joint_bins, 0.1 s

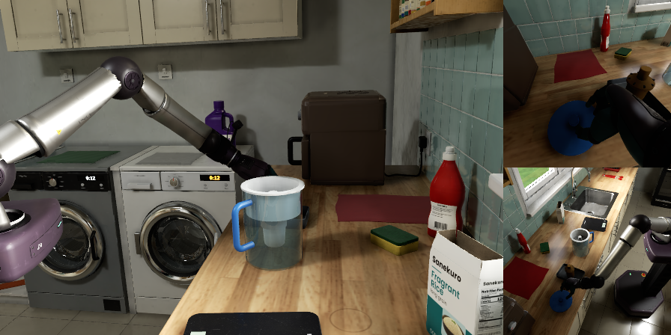R joints -39 63 9 62 102 -45 -23, 677 429 64, 47 43 -77, 67 -74 0, 28, tips 15 17 124, 15 76 126, 6 43 74, -10 40 66, -21 39 60. Torso joints 747. Base. Camera 488 -849 438, 10 97 -24, 99 -11 -4

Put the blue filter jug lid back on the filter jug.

127 134 126 120 131 129 125 73 128 128 128 128 128 128 128 128 128 128 128 128 128 128 128 128 128 128 128
